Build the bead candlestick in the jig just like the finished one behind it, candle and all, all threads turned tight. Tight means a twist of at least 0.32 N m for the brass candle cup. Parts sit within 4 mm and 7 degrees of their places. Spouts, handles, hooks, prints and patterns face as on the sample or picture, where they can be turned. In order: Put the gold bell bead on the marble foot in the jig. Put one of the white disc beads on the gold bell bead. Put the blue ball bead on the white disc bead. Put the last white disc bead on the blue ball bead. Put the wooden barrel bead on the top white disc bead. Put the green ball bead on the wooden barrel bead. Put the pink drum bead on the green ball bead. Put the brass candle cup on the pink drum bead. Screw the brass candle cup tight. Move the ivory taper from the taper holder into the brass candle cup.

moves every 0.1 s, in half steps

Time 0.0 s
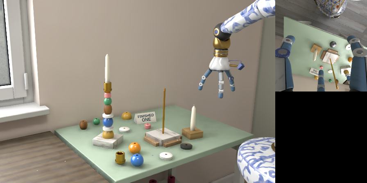C515 R587590590500600499409500459142t500418647i571541647m429541647e626497525

hold
B502501501
B507503503
B514506506
B522509509
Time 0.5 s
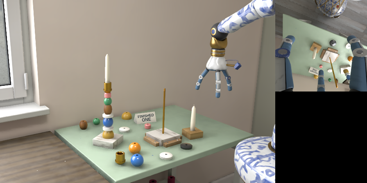C515 R585590592500600500409500458142t500418647i571541647m429541647e624497527

B529512512
B534514515
B538517517
B542518518
B545519519
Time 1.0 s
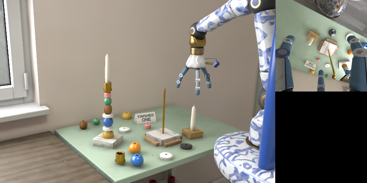C515 R562590603500600500412500453142t500418647i571541647m429541647e607497539

B546519520
B545520520
B544519519
B541518517
B538516516
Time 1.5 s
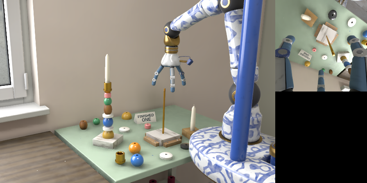C515 R536590614500600499415500447142t500418647i571541647m429541647e585497553

B533514514
B527511512
B520509509
B513506506
hold
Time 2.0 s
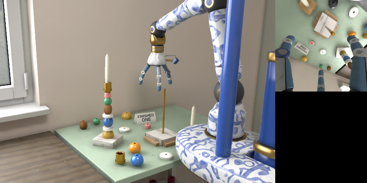C515 R522590618500600499417500444142t500418647i571541647m429541647e572497560

hold
hold
hold
hold
R494506508500508500500t500505500i496498500m504498500
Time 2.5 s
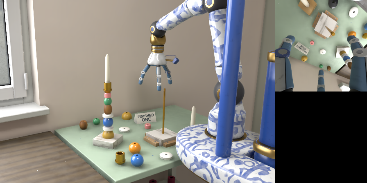C515 R523590618500600500417500444142t500418647i571541647m429541647e572497560

R490514518500516500500t500510500i491495500m509495500
R482522530500524500500t500511500i490494500m510494500
R476526538500532500500t500510500i491495500m509495500
R475530542500536500500t500507500i491495500m509495500
R475530542501536501500t500505500i491495500m509495500
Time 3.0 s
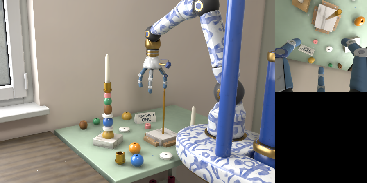C515 R517596627501600499405500468114t500434647i556532647m444532647e564501567

R475530542501536501500t500505500i491495500m509495500
R475530542501536501500t500506500i491495500m509495500
R473530544501536501500t500507500i492495500m508495500
R475530542500536500500t500508500i497498500m503498500
R473530541500536500500t500508500i498498500m503498500
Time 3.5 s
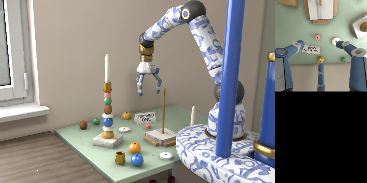C515 R511604637500600499400500497092t500443647i545526647m455526647e554507577

R475530542501536501500t500501500i494497499m506497499
R475530542501536501500t500512499i478488496m522488496
R475530542501536501500t500501500i500501500m499500500
R473530541503536500500t500504499i501500500m499500500
R475530542503536500500t500497500i511506501m489506501
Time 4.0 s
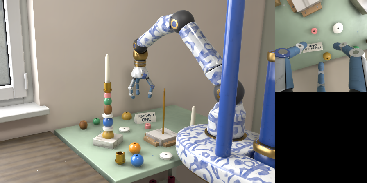C515 R503613649501600500406501533077t500451647i539523646m461522646e545517585

R475530542501536501500
R475532542501536501500
R475530542500536500500
R475530542500536500500
R475530542501536501500
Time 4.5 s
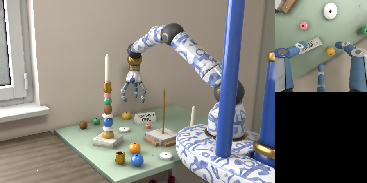C515 R497621661501600499422501563085t500449647i544525646m456525646e537530594

R475530542501536501500
R475530542501536501500
R473532544501536501500
R475532542501536501500
R477534537501536501500
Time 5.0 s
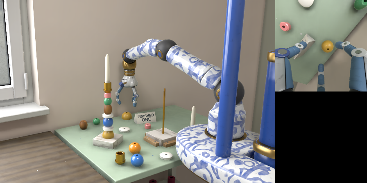C515 R490629672501600499447501585085t500449647i544525646m456525646e532548603

R484540527501536501500
R492542514501532501500
R496536507501526501500
R500526503501518501500
R501514501
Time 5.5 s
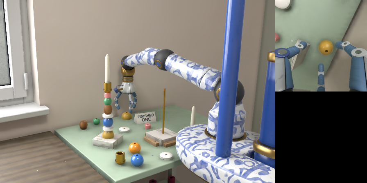C515 R488638674500600500468500595085t500449647i544525646m456525646e531559607

R500504500500502500500
hold
hold
R501514499
R501530499
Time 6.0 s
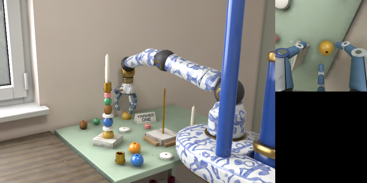C515 R488641674500600500469500595085t500449647i544525646m456525646e531560607

R500542500
R501546501
R501542501
R501532501
R500516500
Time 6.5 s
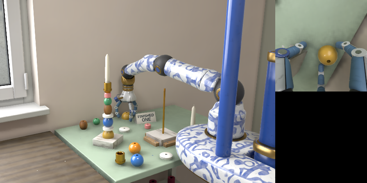C515 R489651675500600500469500595085t500449647i544525646m456525646e530566608

hold
hold
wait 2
Rt500489500i492495500m510495500
Rt500490501i487493502m512493502
Rt500481499i492495504m509495504
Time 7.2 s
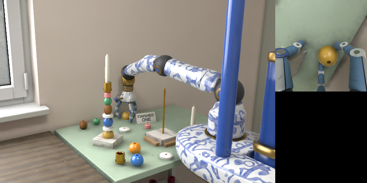C515 R488651675500600500469500595083t500443647i540523647m460523647e530566608

Rt500474493i491495503m509495503
Rt500472491i491495503m509495503
Rt500478492i491495503m509495503
R501502499500500500500t500486495i490496502m510496502
Rt500490496i486495500m514495500
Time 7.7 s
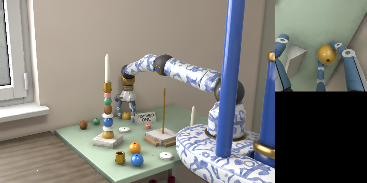C515 R488650675500600500469500595096t500408638i534518653m466518653e530565608

Rt500491496
Rt500491495
hold
hold
R501486496
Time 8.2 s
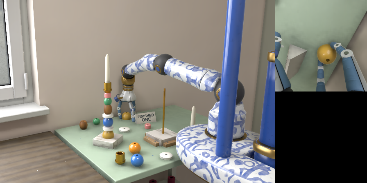C515 R488650675500600501469499595104t500395632i534517654m467517654e530565608

R504460493500502500500
R513430482501506501500e496424470
R525414463500512500500
R537416446500520500500
R545426432500524500500
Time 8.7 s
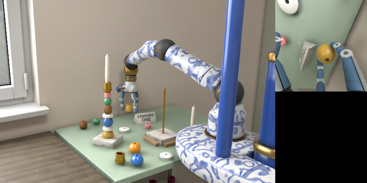C515 R492635670499600501475498597103t500395632i534516654m467515654e530544599

R550432425499526499500
R551430424499526499500
R550432425499528499500
R550432425499528499500
R550432425499526499500
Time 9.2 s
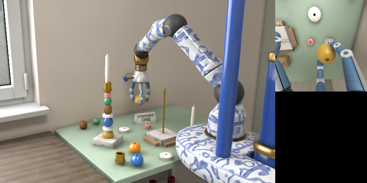C515 R504618650499600502499498600103t500395632i534516654m467515654e538519580

R550432425499526499500
R551432426497526497500
R551432426497526497500
R551432426499528499500
R551432426499528499500
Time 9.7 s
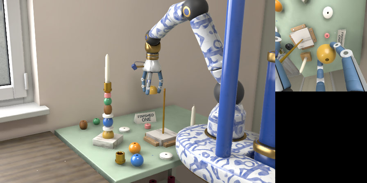C515 R519598629499600502524498597103t500395632i534516654m467515654e556502562

R551430426499526499500
R550432425499526499500
R551446424499528499500
R552462425499526499500
R542480438499520499500
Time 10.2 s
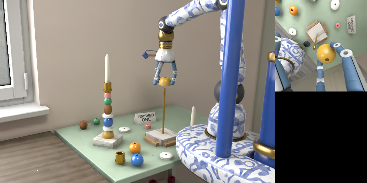C515 R530584611499600502545498589103t500395632i534516654m467515654e586495552

R530496456499514499500
R514502477499508499500e533500501
R506500492
hold
hold
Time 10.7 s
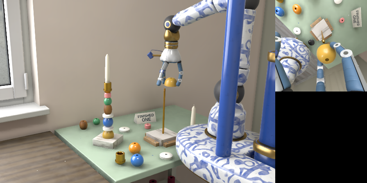C515 R536583603500600502552499585103t500395632i534516654m467515654e595495551

R480504497497502500500
R463508494
R462512493497500500500
R476512496
R490516499
